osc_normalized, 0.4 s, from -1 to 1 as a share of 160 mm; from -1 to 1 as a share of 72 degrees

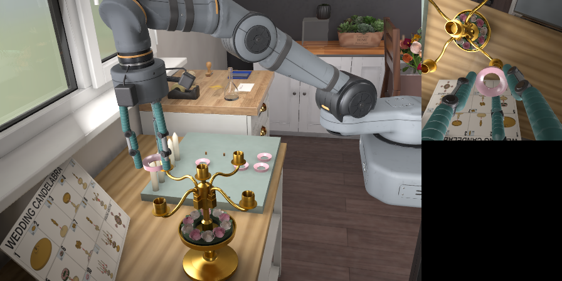R 586 293 378, -3 -4 -100, -87 50 0, 54. Camera 263 933 746, 27 -86 -43, -96 -27 -7

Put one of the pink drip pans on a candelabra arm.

[-0.005, 0.078, -0.377, 0.000, 0.000, 0.000, 0.29]
